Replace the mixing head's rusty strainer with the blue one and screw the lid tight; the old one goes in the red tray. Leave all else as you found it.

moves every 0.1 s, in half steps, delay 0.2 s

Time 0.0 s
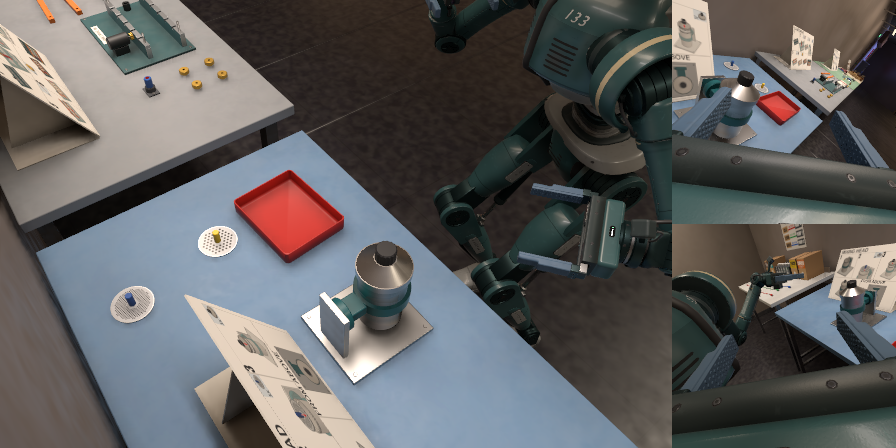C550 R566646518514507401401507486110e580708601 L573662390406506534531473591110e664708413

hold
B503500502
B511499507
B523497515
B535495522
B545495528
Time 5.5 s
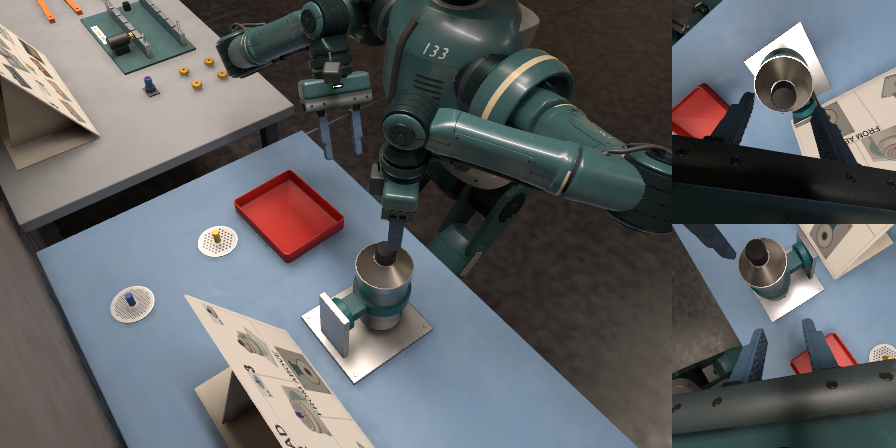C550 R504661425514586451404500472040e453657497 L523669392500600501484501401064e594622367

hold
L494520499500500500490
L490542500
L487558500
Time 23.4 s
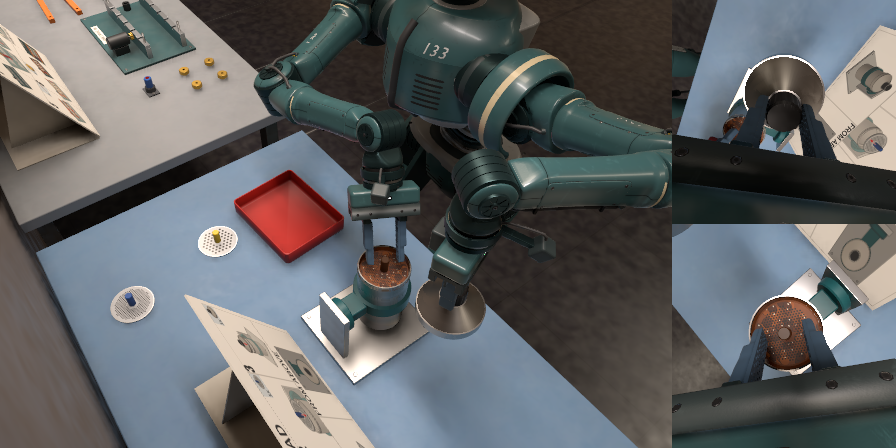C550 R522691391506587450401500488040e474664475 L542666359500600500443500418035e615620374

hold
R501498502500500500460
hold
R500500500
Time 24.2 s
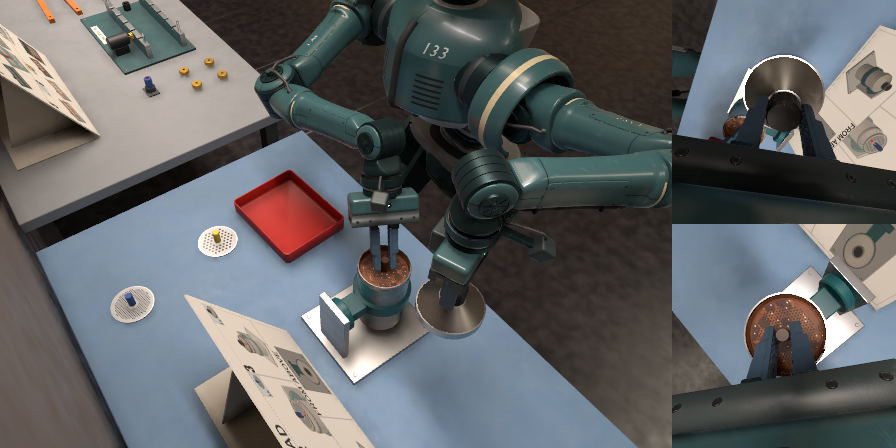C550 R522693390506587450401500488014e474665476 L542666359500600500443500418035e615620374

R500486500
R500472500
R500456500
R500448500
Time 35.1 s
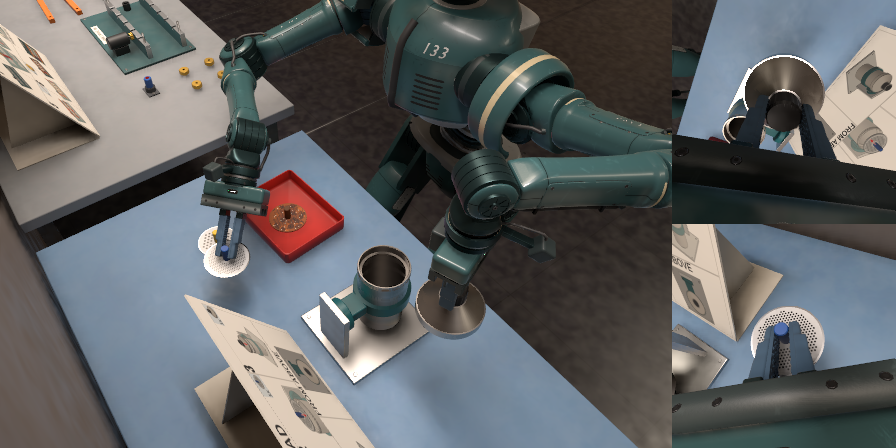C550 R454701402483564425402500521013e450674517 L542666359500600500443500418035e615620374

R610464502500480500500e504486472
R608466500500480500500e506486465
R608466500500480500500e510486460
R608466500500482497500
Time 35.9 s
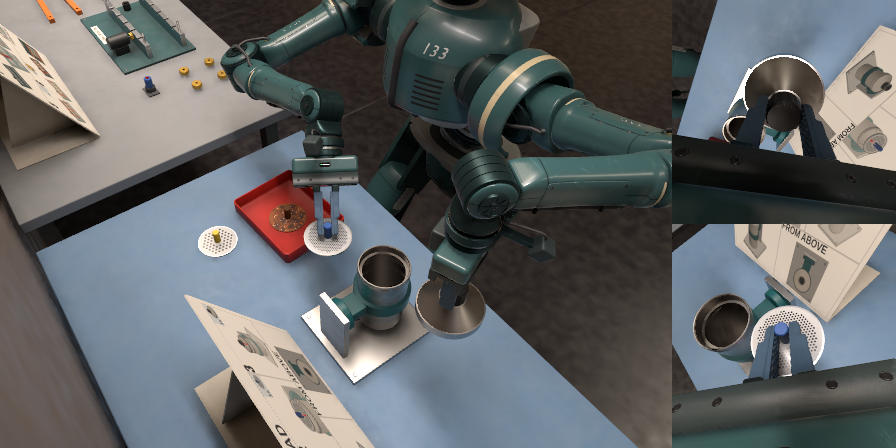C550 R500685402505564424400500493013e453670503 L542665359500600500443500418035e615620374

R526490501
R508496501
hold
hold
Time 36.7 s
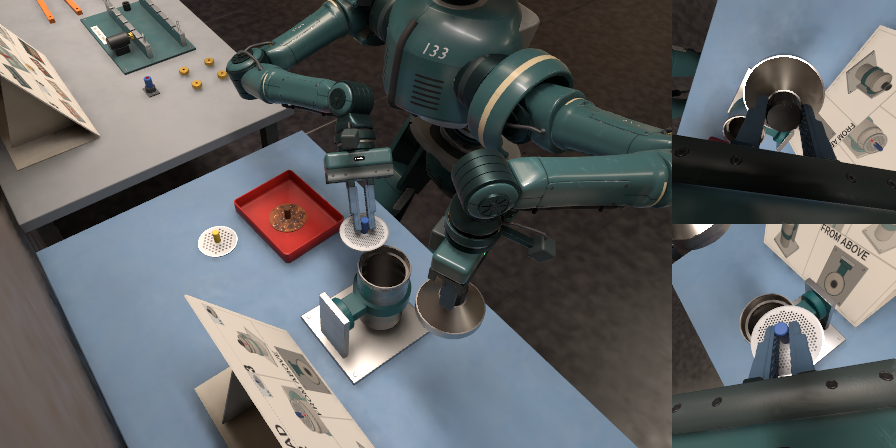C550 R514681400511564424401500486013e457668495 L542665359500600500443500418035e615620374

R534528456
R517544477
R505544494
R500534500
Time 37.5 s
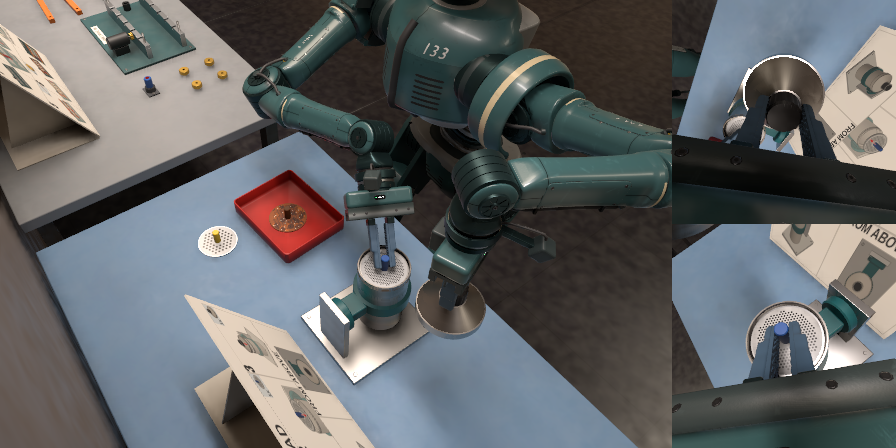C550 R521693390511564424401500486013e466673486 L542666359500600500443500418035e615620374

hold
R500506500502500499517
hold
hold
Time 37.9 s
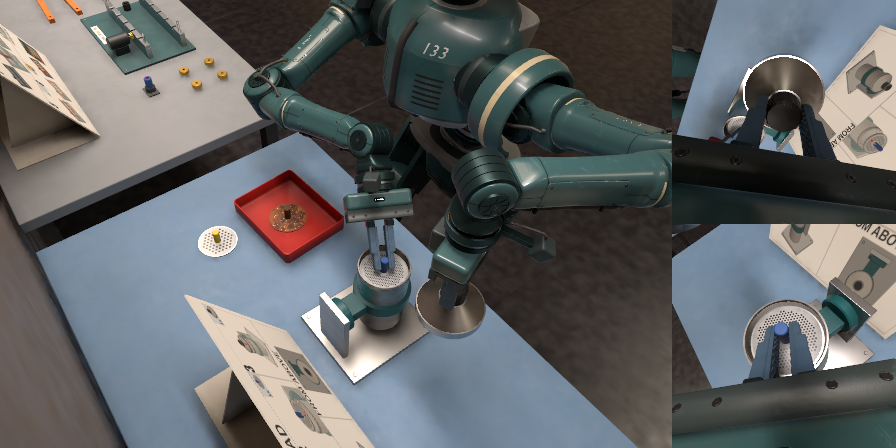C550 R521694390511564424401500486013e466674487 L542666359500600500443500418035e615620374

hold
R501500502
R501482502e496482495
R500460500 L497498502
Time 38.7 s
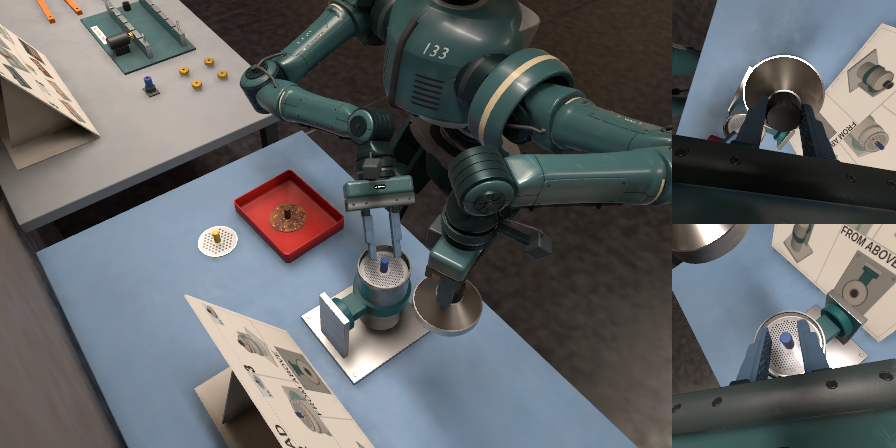C550 R521683390511564424401501486030e465669485 L540665361500600500444500417035e614619374

R439476582500506500540 L446508581500496500500
R437492586500506500533 L445514582501496502500e446454508
R435500587500506500500 L448522580501494502500e442460506
R435500587500506500500 L453524574
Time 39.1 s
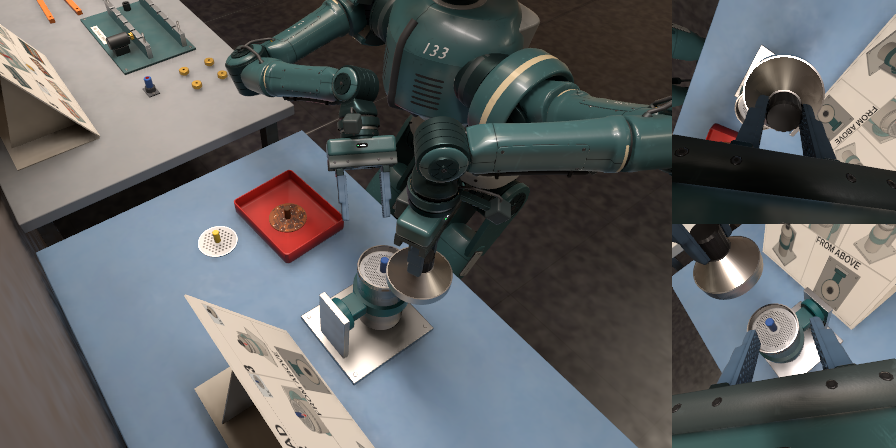C550 R511674403508564424400500490061e458664492 L530667376501600499446500416035e607609376

R437500586502506499500 L464520558501496502500
R442502579502506499500 L475514537
R456502561 L488508517
R470502540501502502500
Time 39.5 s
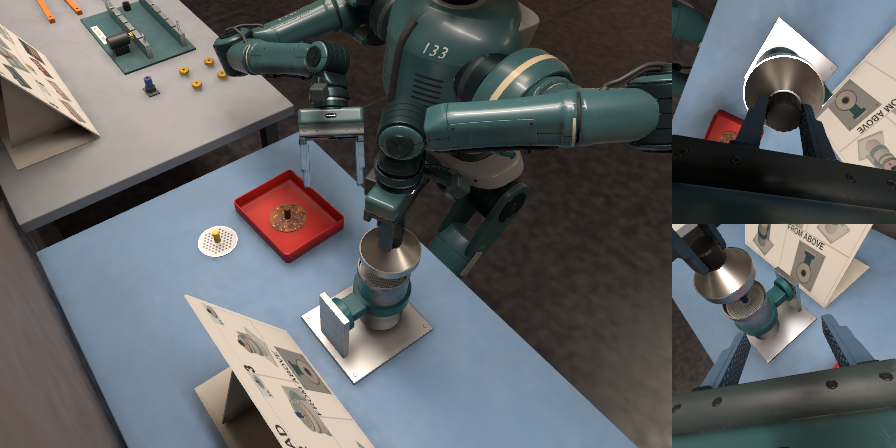C550 R498674421504564423400501495080e448666512 L521671390500600500449500414035e595601378

R483502521 L500500500
hold
hold
R500500500
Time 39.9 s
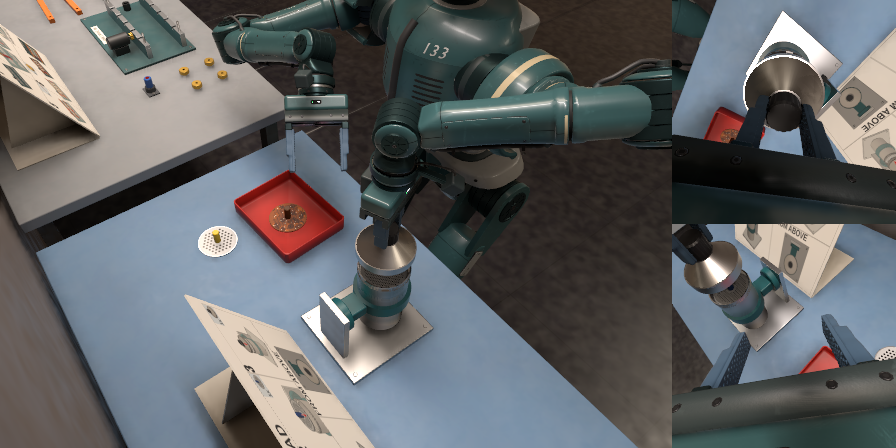C550 R492674429503564423400500496080e446667524 L520672391500600500449500414035e593600379

L500502500
L500520500
L503540500
L503546500502500499500
L501540502
L500534500
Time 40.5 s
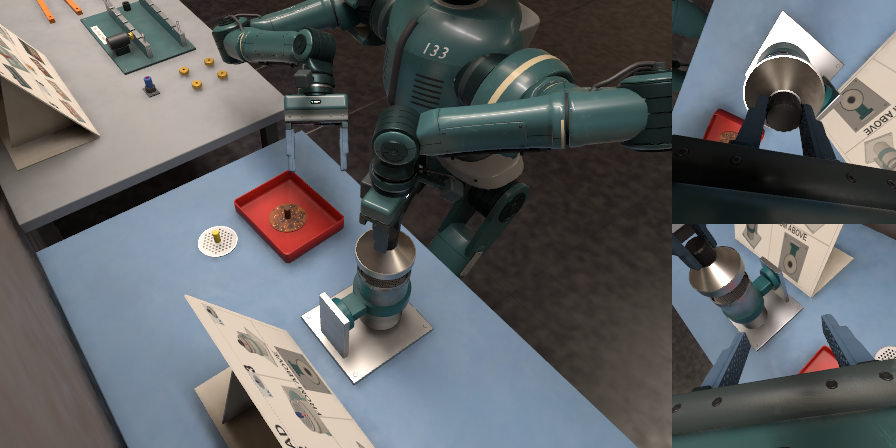C550 R492674429503564424400500496080e446667524 L521677391500600500449500414035e592600378

L500526500500508500500e493512490
L500514500500546500500e499522486
L500504500500588500500e504526482
L500502500500612500500
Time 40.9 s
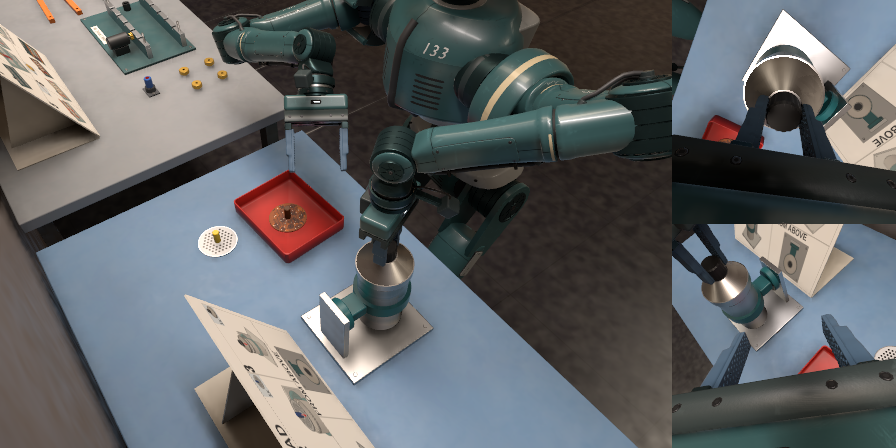C550 R492674429503564424400500496080e446667524 L521684391501600501448501415035e589602376

L500502500500616500500
L500502500500616500500e505528484
L499502498500614500500
L499502498500614500500
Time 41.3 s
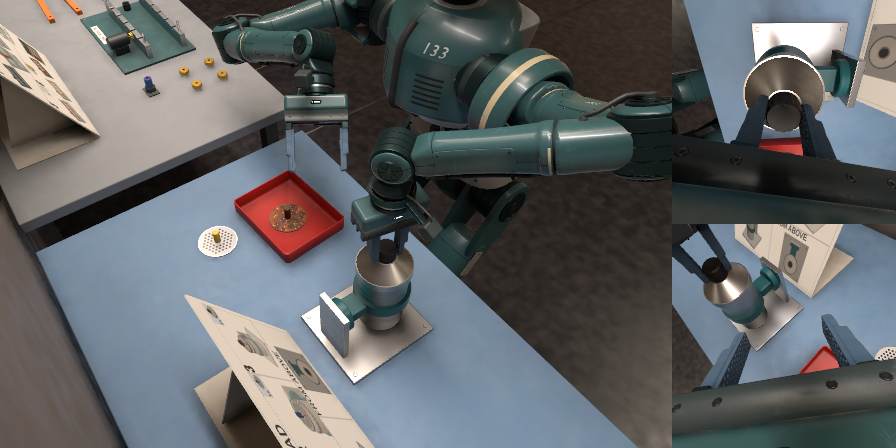C550 R492674429503564424400500496080e446667524 L521684391501600500404501470035e590607373

L499502498500614500500
L499502498500614500500e504524489
L499500498500616500500
L499500498500614500500
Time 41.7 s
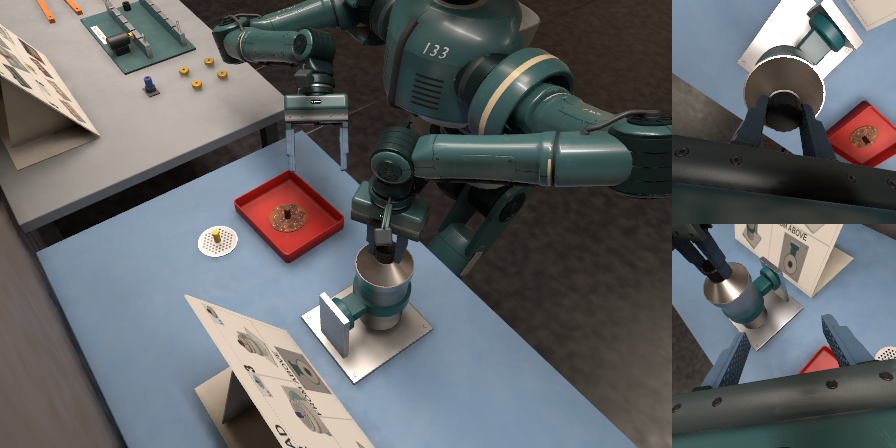C550 R492674429503564424400500496080e446667524 L521685391500600499414501550035e591612371

L499500498500614500500e501518492
L499500498500614500500
L499500498500614500500
L499500498500614500500e498518494
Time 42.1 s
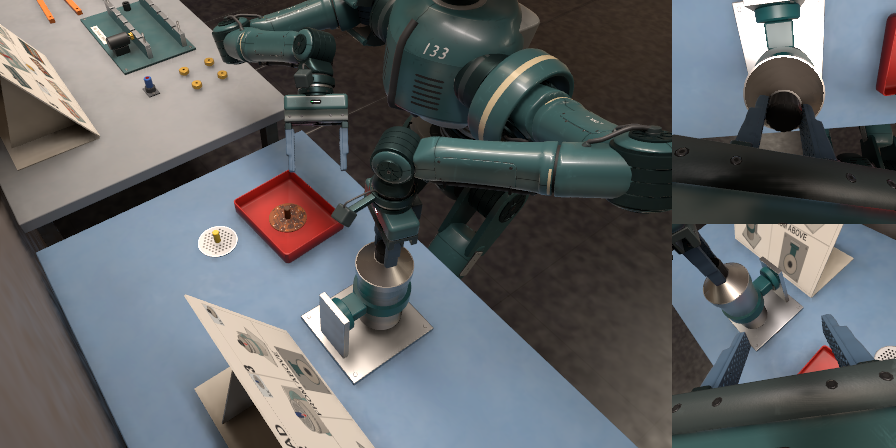C550 R492674429503564424400500496080e446667524 L520685391499600499480501598035e591616369

L499500498499616498500
L499500498499614498500
L499500498500614500500
L499500498500616500500e501516494
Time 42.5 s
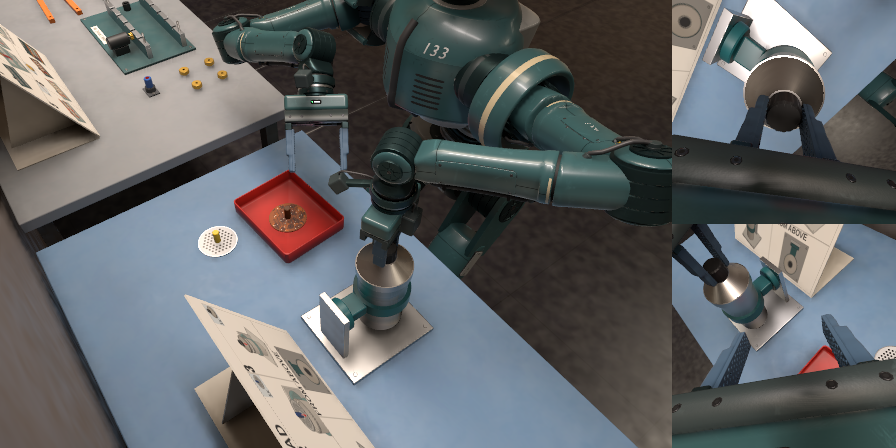C550 R492674429503564424400500496080e446667524 L521685391499600500559501581035e592619367

L498500497500616500500
L498500497500614500500
L498500497500614500500
L498500497500616500500e495512496
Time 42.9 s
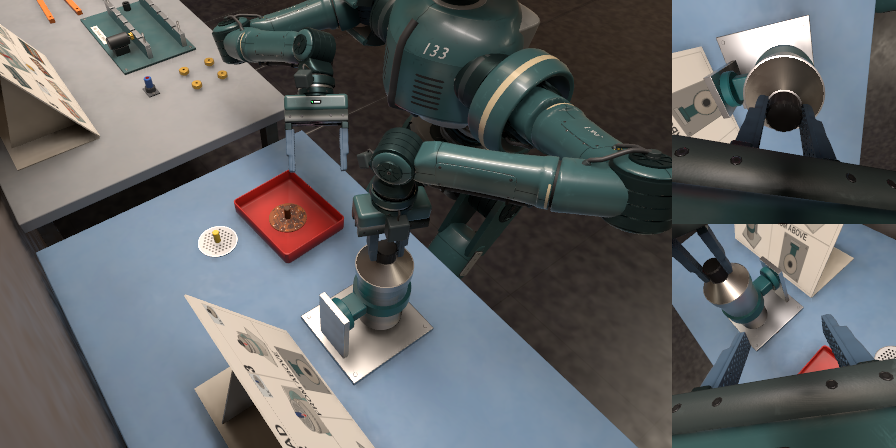C550 R492674429503564424400500496080e446667524 L521685391499600500599501510035e592622366

L498500497500614500500
L498498497500614500500
L498498497500614500500e493510498
L496498498500614500500
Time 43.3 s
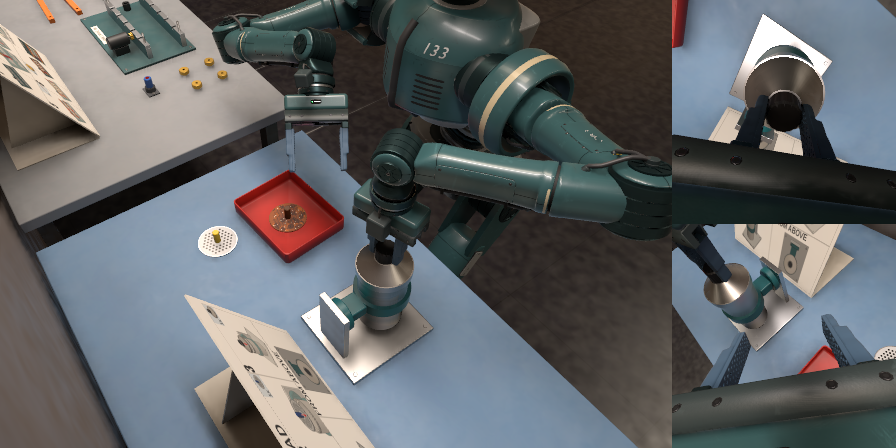C550 R492674429503564424400500496080e446667524 L521685391500600501574501433035e592624366

L496498498498608501500
R500500500 L496498498498568501500
hold
hold
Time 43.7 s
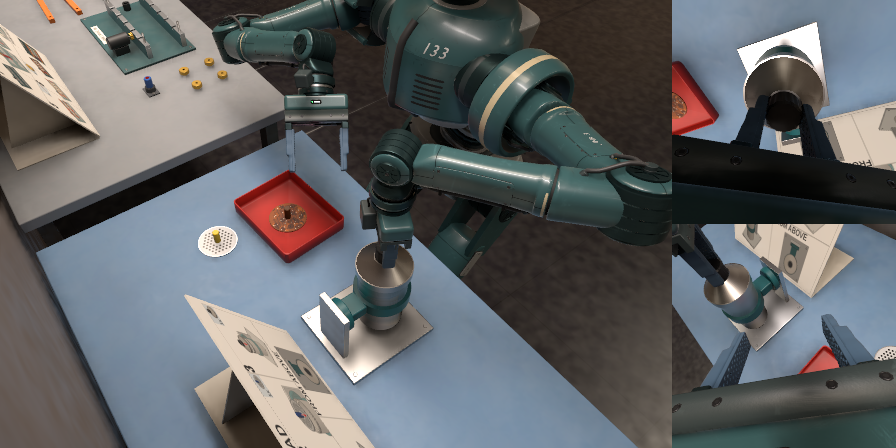C550 R492674429503564424400500496080e446667524 L521685391501600501503501400035e591625365

hold
L496498498498500501510
hold
hold
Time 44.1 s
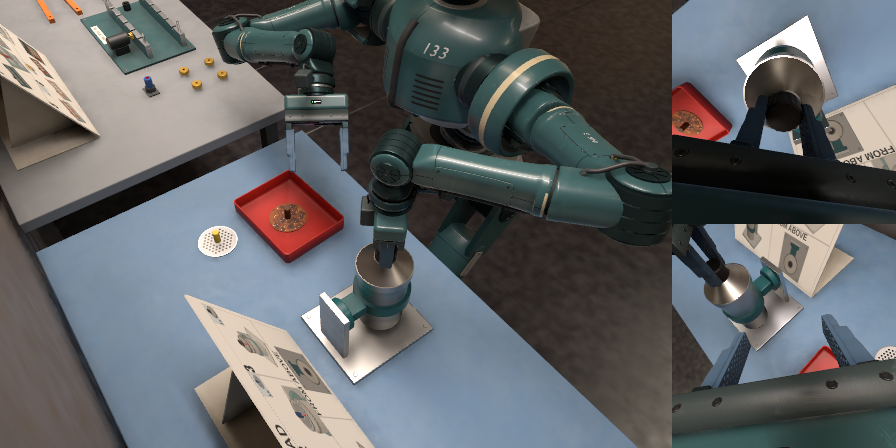C550 R492674429503564424400500496080e446667524 L521685391501600501491501400035e591625365

L500500500
L500500500500474500500
L501500502500430500500
L500500503500398500500
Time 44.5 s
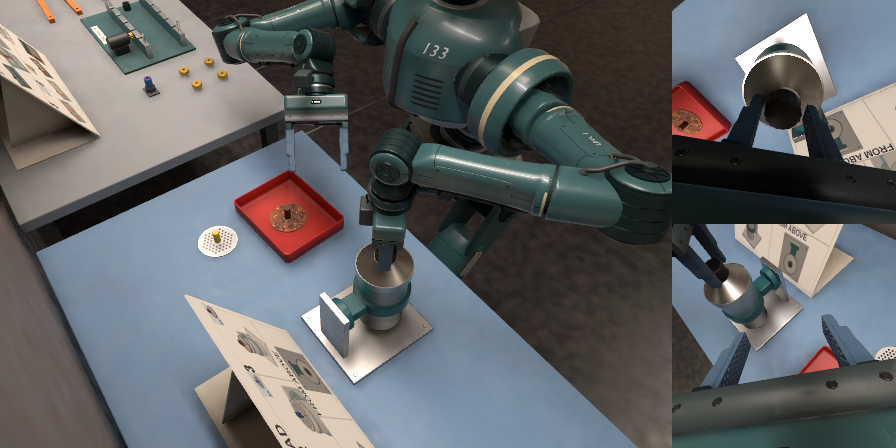C550 R492674429503564424400500496080e446667524 L520685391500600500493500400045e591625365

L500500500500388500500
L500500500501386502500
L500500500501386502500
L500500500500384500500
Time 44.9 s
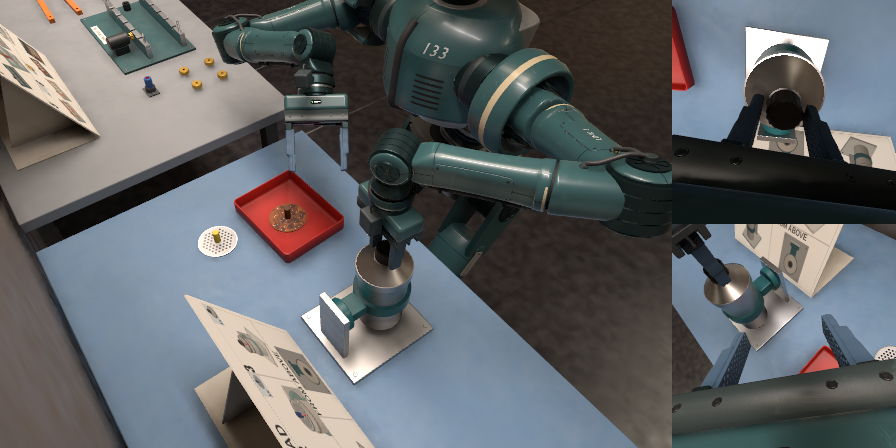C550 R492674429503564424400500496080e446667524 L520685391500600500560500420045e591623366

L498500501500386500500
L498500501500386500500
L500500500500386500500e501488504
L500500500500386500500
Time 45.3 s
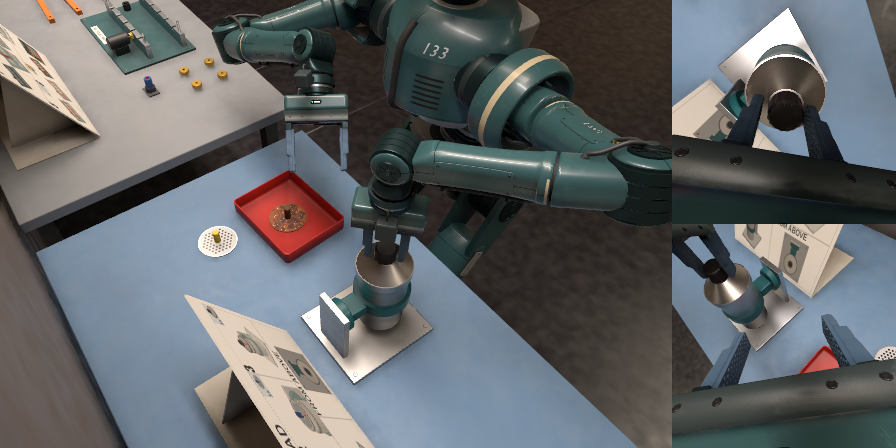C550 R492674429503564424400500496080e446667524 L520685391500600500600500491045e591619367

L500500500500386500500
L500500500500384500500e501488504
L500500500500386500500
L500500500500386500500
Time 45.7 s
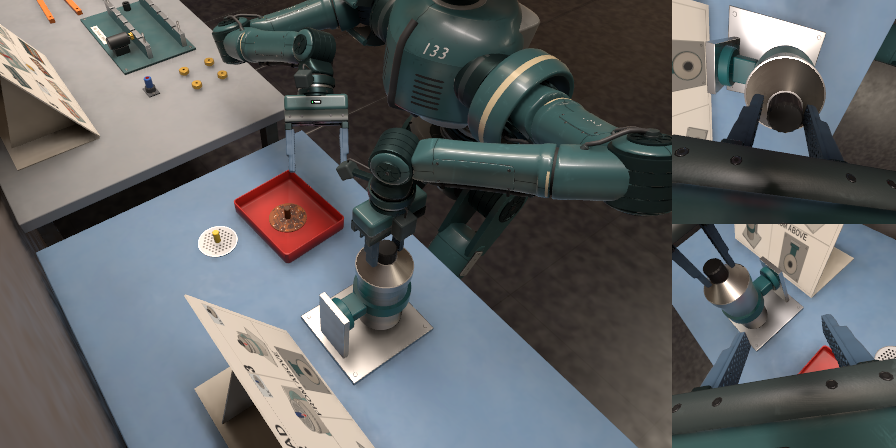C550 R492674429503564424400500496080e446667524 L520685391500600500573500568045e591616369

L500500500498386501500
L501500502498386501500e499484508
L501500502500386500500
L500500500500386500500
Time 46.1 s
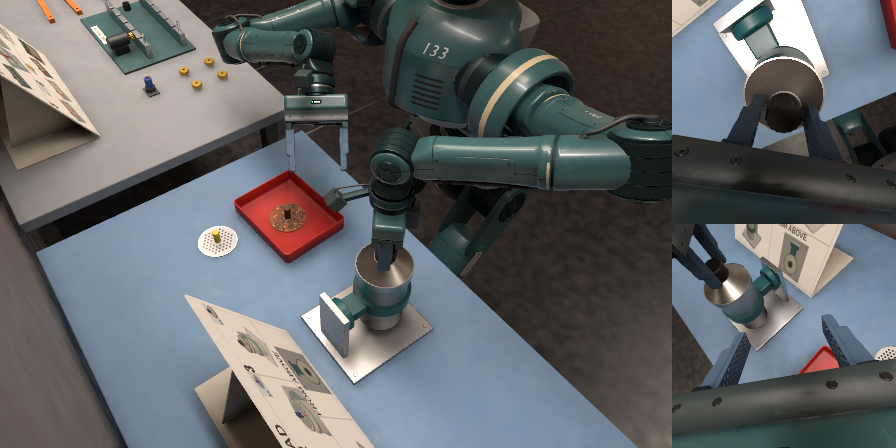C550 R492674429503564424400500496080e446667524 L520685391500600499499501600045e590612370

L500500500500386500500
L500500503500386500500e496482511
L500500500500384500500e496490505
L500500500500410500500
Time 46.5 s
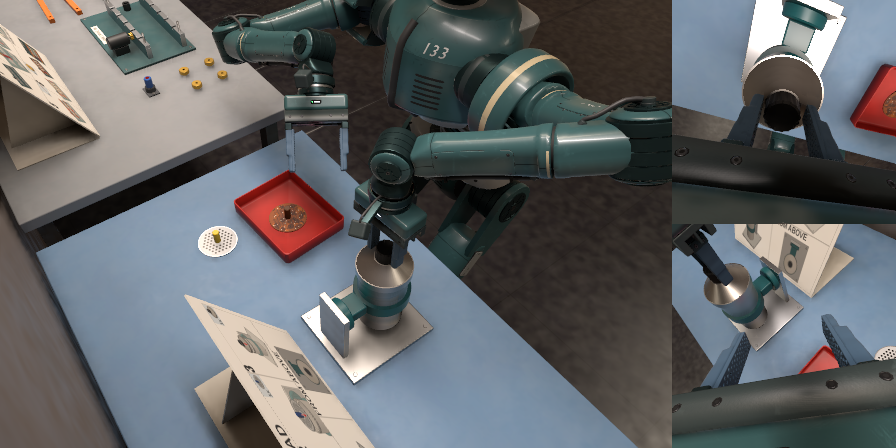C550 R492674429503564424400500496080e446667524 L520685391500600499425500567045e590608373

L500500500500454500500
hold
hold
L500500500500500500460
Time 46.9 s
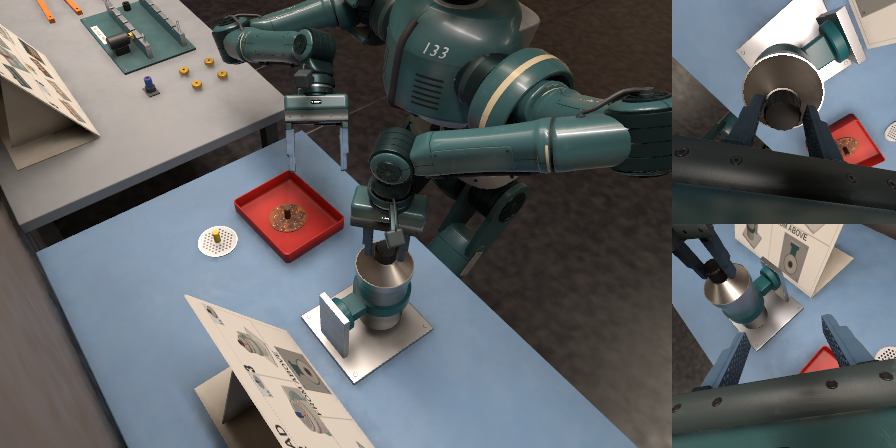C550 R492674429503564424400500496080e446667524 L520685391500600500402500521045e589606374

L500500500500500500460
L500500500500500500460
L496500501500500500464
hold
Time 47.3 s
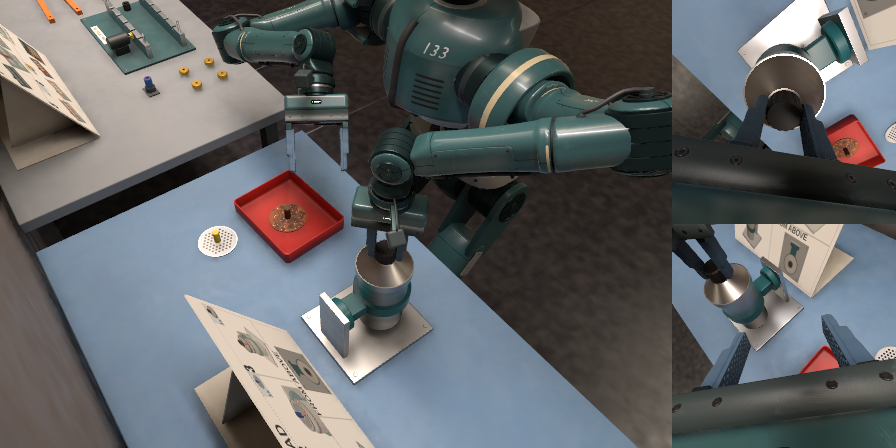C550 R492674429503564424400500496080e446667524 L521685391501600500402501521036e589606374

hold
L497500500500526500500
L497500500500570500500
L497500500500602500500e506526485
L496500501501614502500
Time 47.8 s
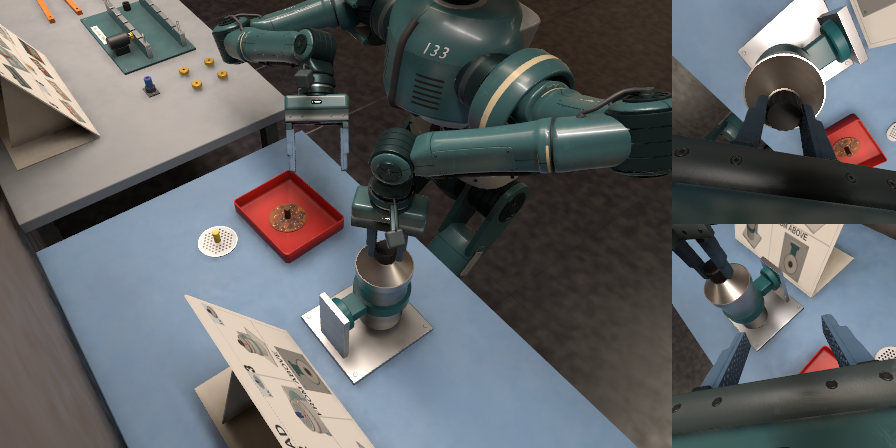C550 R492674429503564424400500496080e446667524 L521685391501600500404501527035e589606374

L496500501501618502500
L494500499501616502500
L494500499501616502500e503524488
L494500502501616502500
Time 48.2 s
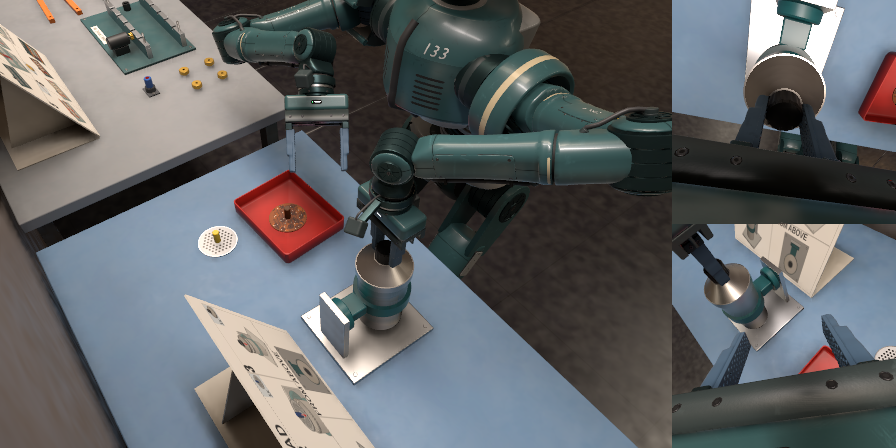C550 R492674429503564424400500496080e446667524 L521685391501600499450501587035e590611371

L494500502501618502500
L494500502501616502500e501520492
L494500502501616502500
L494500502501618502500
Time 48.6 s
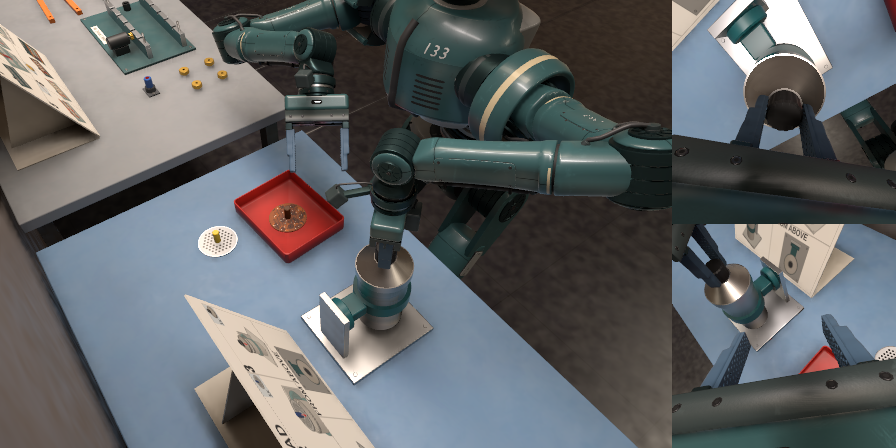C550 R493674429503564424400500496080e446667524 L521685391500600499531501595035e591614369

L495498504503618500500e500518493
L495498504502616499500
L495498504500616500500
L495498504501616502500
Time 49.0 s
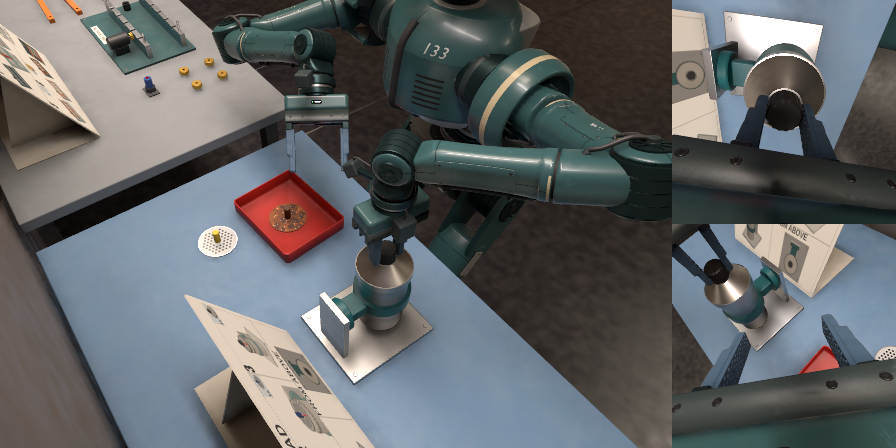C550 R492674429503564424400500496080e446667524 L521685391500600500591500541035e591618368

L497498502503618500500e498516494
L497498502502618499500
L497498502500616500500
L497498502500616500500e499512496
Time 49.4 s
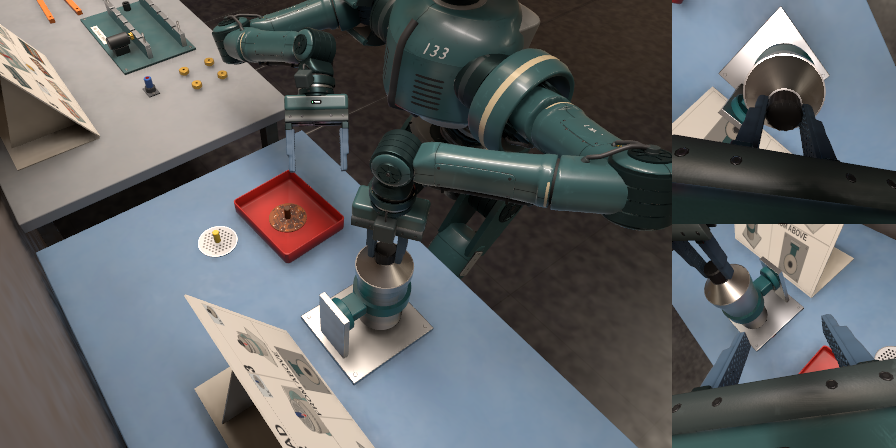C550 R492674429503564424400500496080e446667524 L520686391500600500592500460035e591621367

L498498501500616500500
L498498501500616500500
L498498501500590500500
L498498501500546500500
